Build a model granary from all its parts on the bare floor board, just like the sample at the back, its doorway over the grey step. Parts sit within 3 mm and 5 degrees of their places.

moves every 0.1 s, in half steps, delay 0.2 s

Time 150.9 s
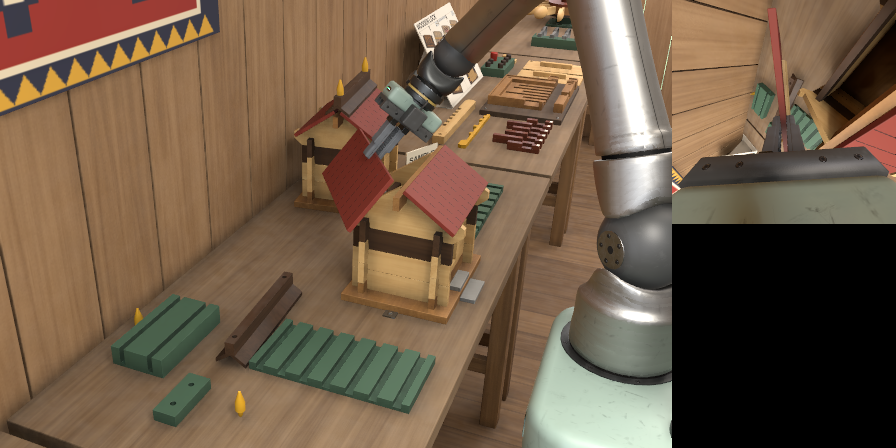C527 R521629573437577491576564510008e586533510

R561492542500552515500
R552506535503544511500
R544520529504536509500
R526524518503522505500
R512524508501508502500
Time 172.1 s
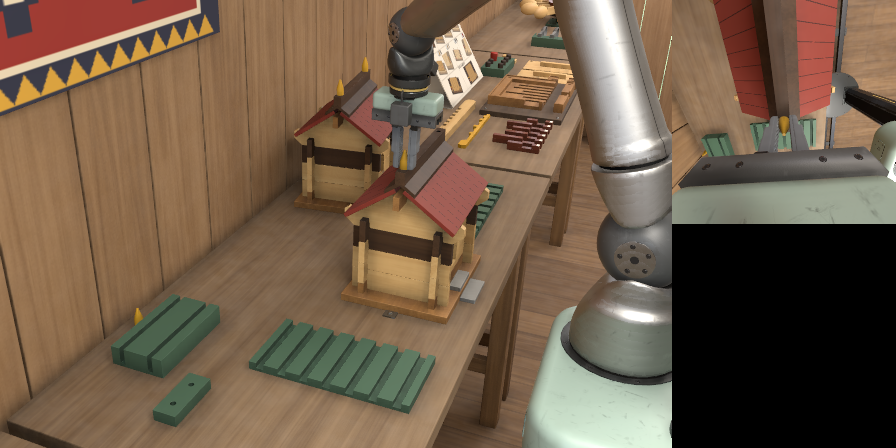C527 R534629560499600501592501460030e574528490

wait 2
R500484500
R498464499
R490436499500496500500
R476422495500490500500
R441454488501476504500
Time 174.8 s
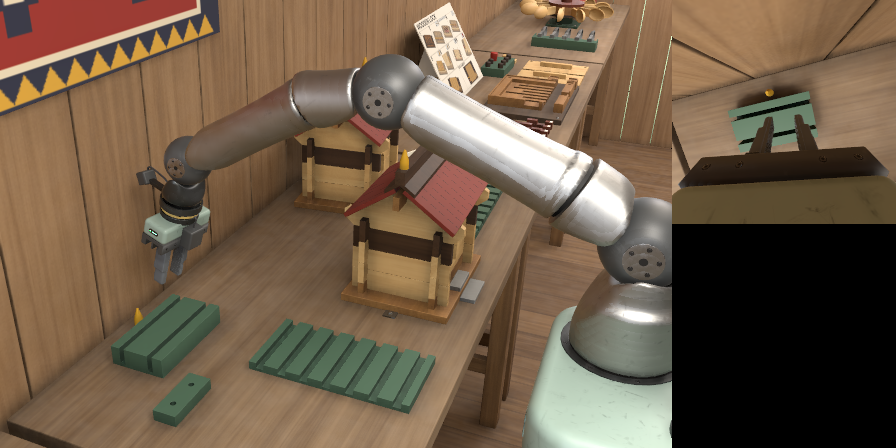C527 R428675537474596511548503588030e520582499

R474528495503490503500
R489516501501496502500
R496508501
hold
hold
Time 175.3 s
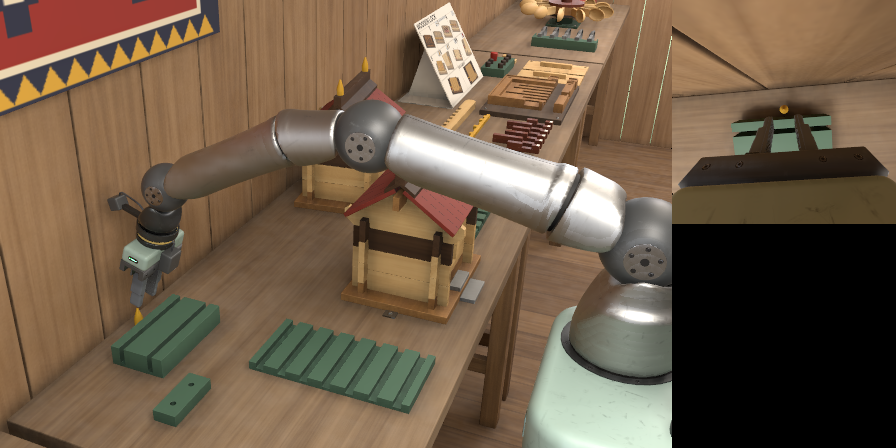C527 R421682536472595512540500592030e516593499

hold
R497516503
R491534504
R486550504
R484552506
R488542505
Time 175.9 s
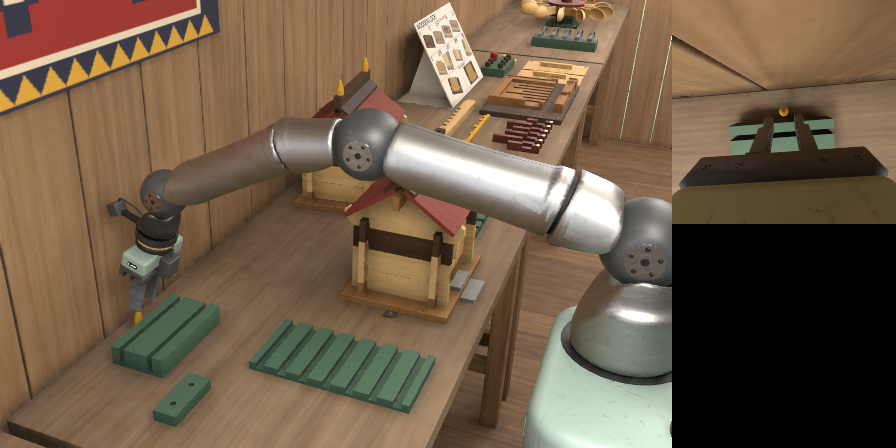C527 R420686536472595512540500592030e515597499

R493528504
hold
hold
hold
R500500500500500500470
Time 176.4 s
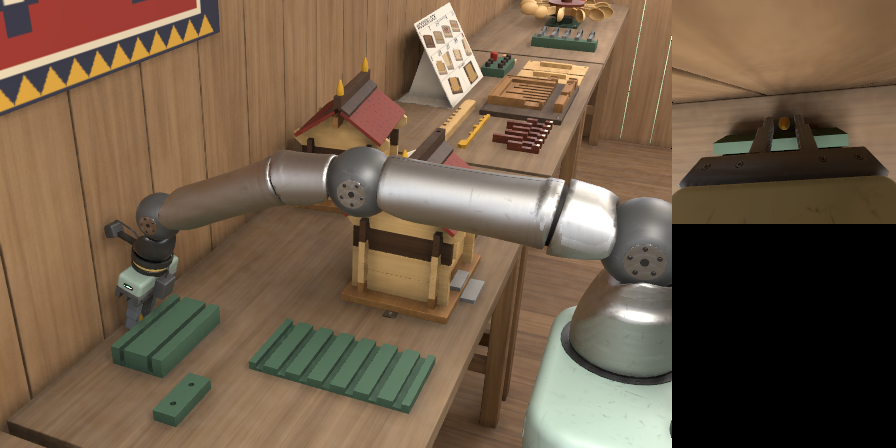C527 R417695538472595512540500592030e514610500

hold
hold
hold
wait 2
R500482500
R500460500
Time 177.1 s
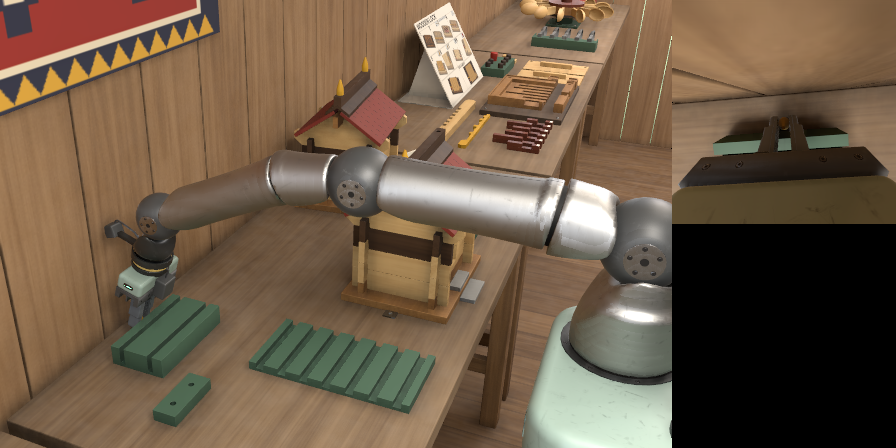C527 R417695538472595512540500592015e514610500

R505428504
R516406509
R540398520
R564406532
R583424544
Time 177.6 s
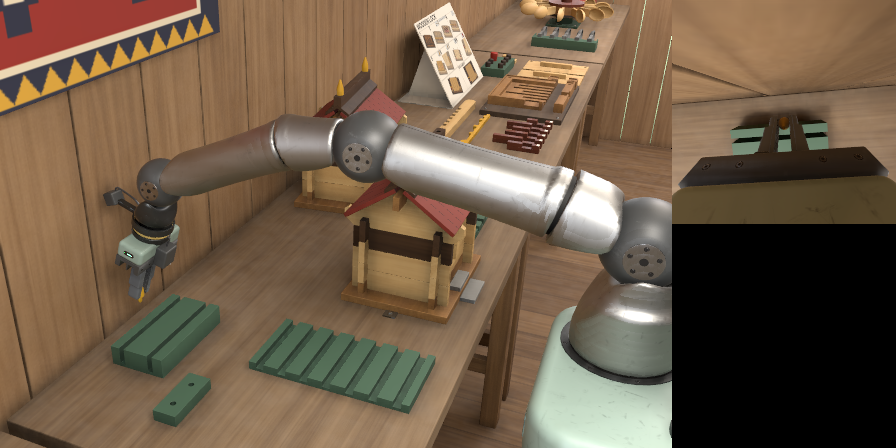C527 R421675540472595512540500592015e517590501

R599442548
R604454552
R606458553
R606460553
R605458554
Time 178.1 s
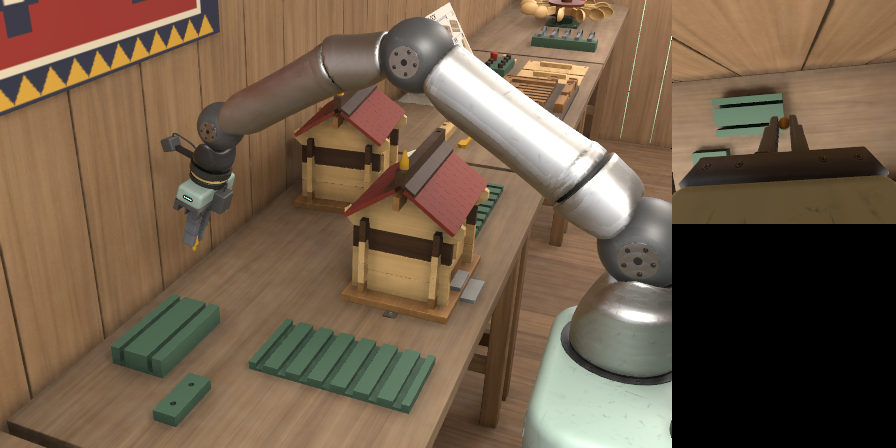C527 R448658553472595512540500592015e535562507

R605460554
R605460554
R605460554
R605460554
R604460552
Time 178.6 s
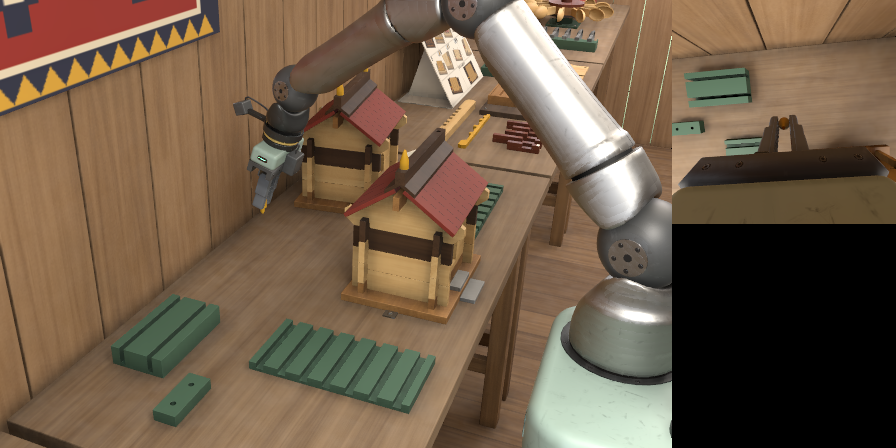C527 R474648567472595512540500592015e551549512

R606458553
R605460554
R605460554
R603460554
R605458554
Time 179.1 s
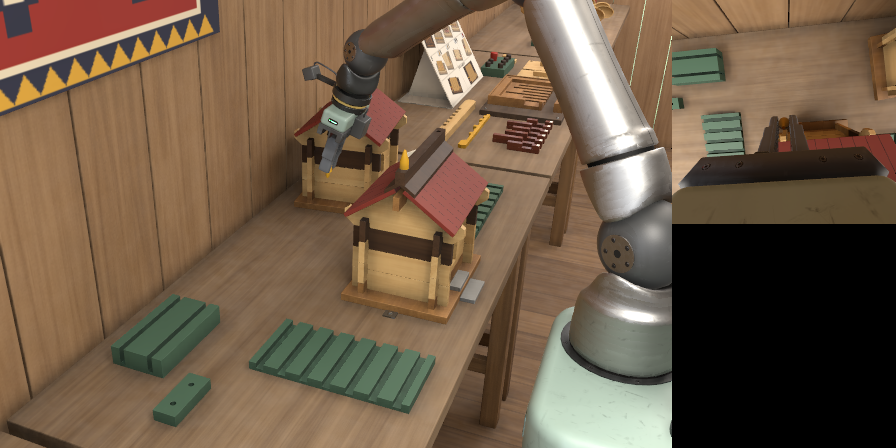C527 R506636583472595512540500592015e574539514

R606460553
R605460554
R603460554
R602462551
R595470547e542502512
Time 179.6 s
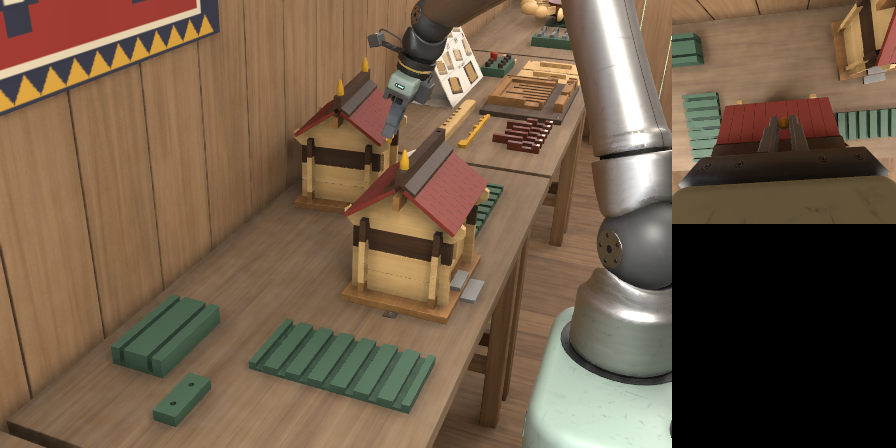C527 R535624598472595512540500592015e588535515

R582482542
R556498530
R529508516
R513512506
R504508501
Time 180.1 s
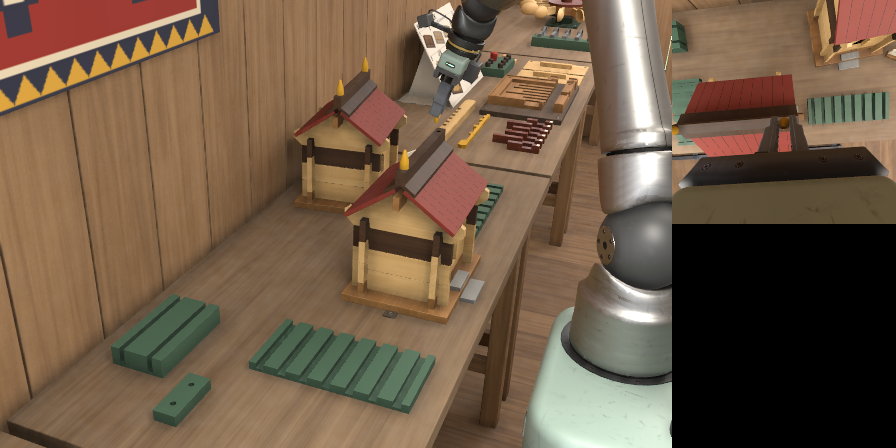C527 R554620608472595512540501592015e595536518

R500504500
hold
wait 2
R498504499
R499510498
R501512498
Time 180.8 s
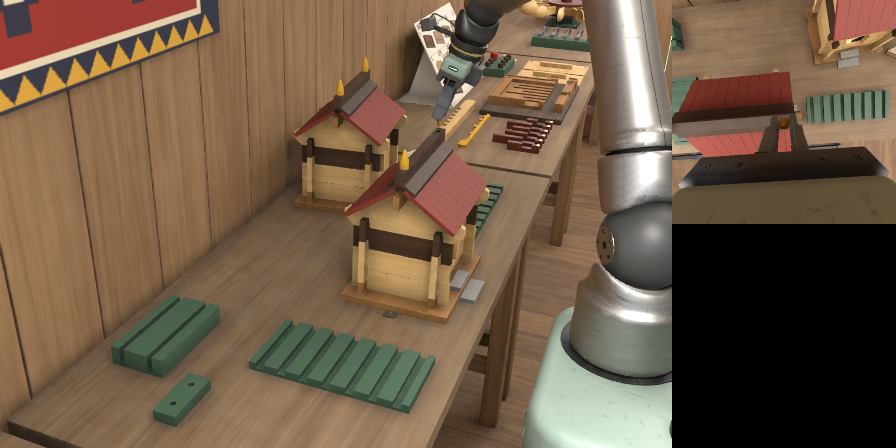C527 R555622608472595512540500592015e595537519

R500510500
R500510500
R500512500
R500510500
R500510500
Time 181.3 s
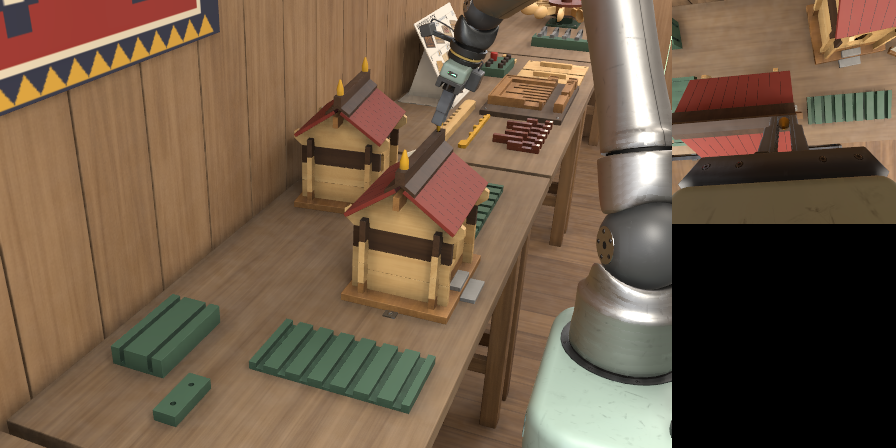C527 R554625608472595512540500592015e595537520

R500512500
R500512500
hold
hold
R500500500502500501515
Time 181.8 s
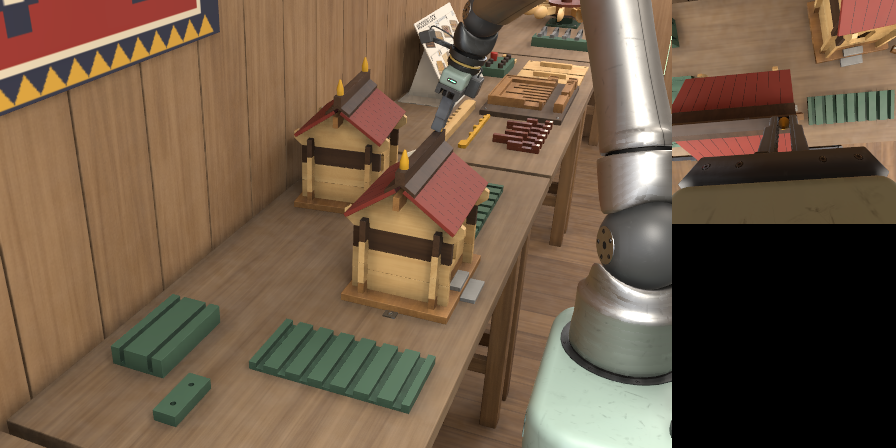C527 R554628608472595512540500592015e595538521

hold
hold
hold
hold
hold
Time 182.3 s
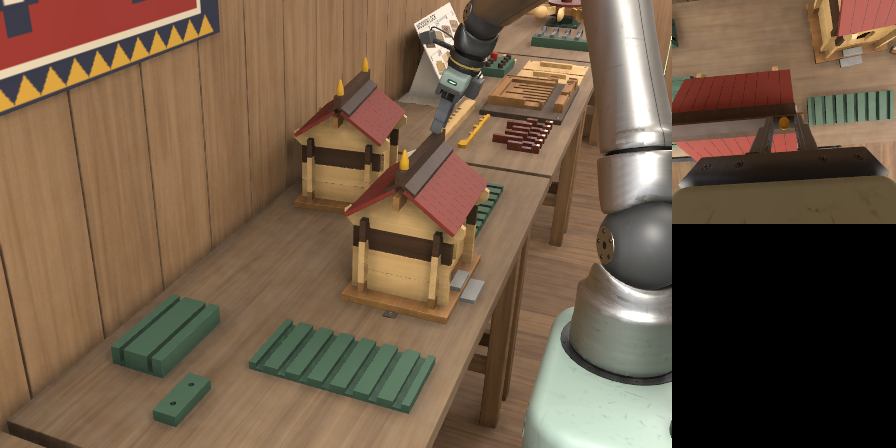C527 R554628608472595513540500592030e595538520

R500486500
R500466500500500500530
R501436496
R504414487
R514410458
R523422432
R526446422
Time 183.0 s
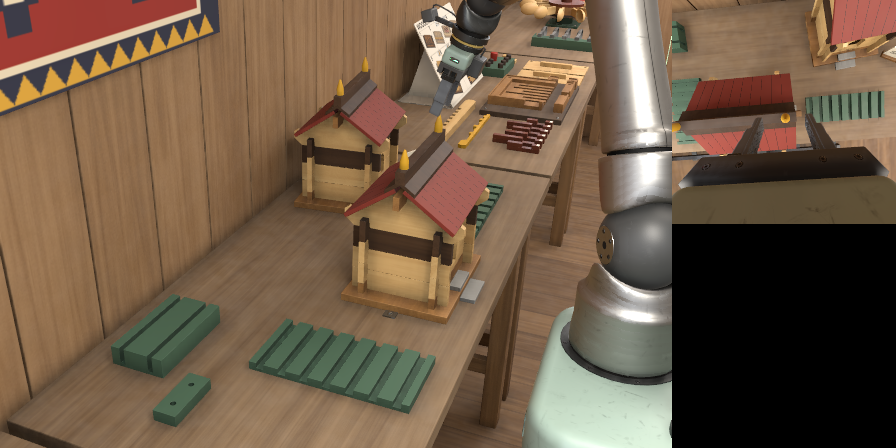C527 R555612606472595513540499592060e597532512

R522470427
R517486447498500499500
R512492466
R504498485
hold
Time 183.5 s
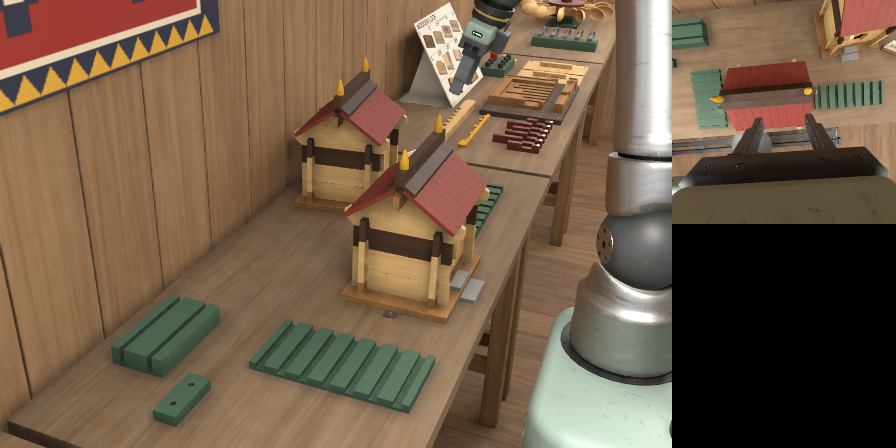C527 R561602589472595513540499592060e599525496

hold
hold
hold
hold
hold
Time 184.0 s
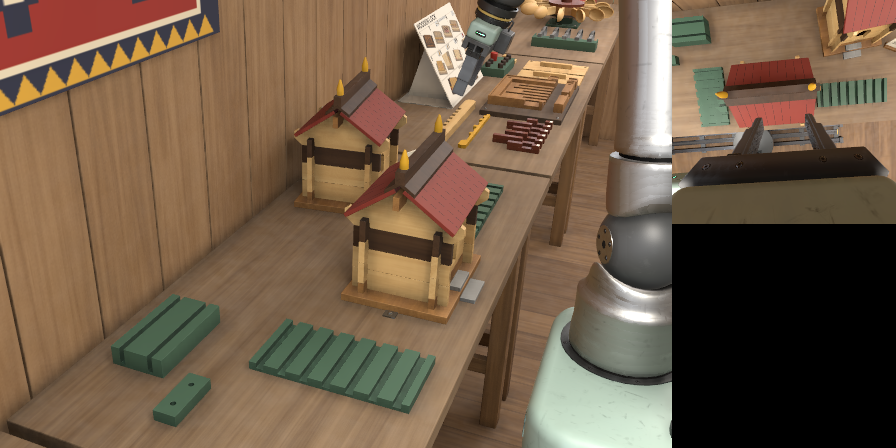C527 R561601587472595512540500592060e599525494

hold
hold
hold
hold
hold
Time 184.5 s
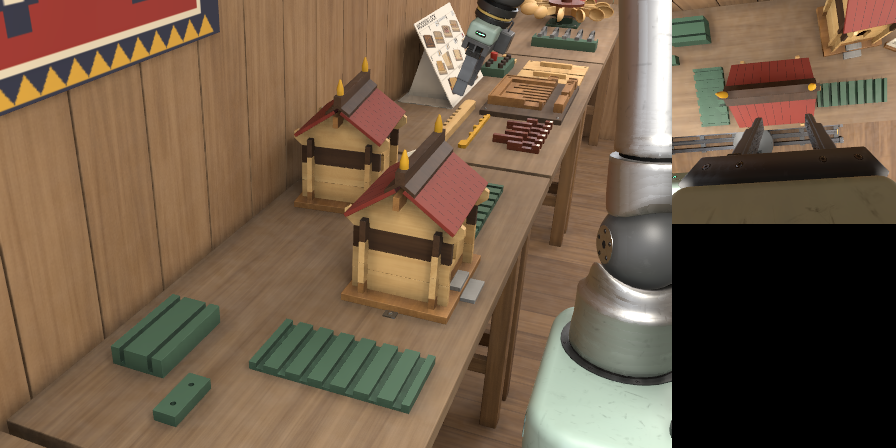C527 R561601587472595512540500592060e599525494

done
